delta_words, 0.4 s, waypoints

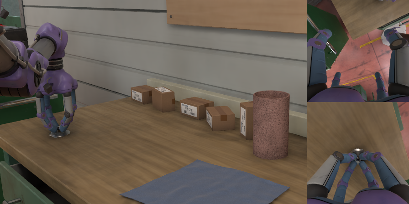R -315 422 1361, -1 100 0, -73 0 69, 18, tips 0 -19 179, 19 0 179, 0 19 179, -18 0 179. L -577 220 1436, 0 100 0, 82 0 -57, 195, tips 0 110 179, 110 0 179, 0 -110 179, -110 0 179. Camera 452, -1 26 97, 100 5 0

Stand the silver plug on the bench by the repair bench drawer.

R up 8 open 19t500486499i515500499m500514499r484500499 L right 0
